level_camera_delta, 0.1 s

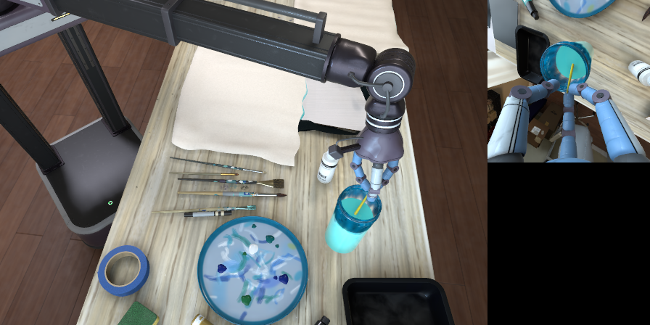R 249 643 363, 7 95 -31, 25 28 93, 12, tips 0 -25 147, 8 4 147, -8 5 147. Camera 862, -2 83 55, 100 2 0

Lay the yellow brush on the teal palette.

R500500500500500500499i499500500m501500500
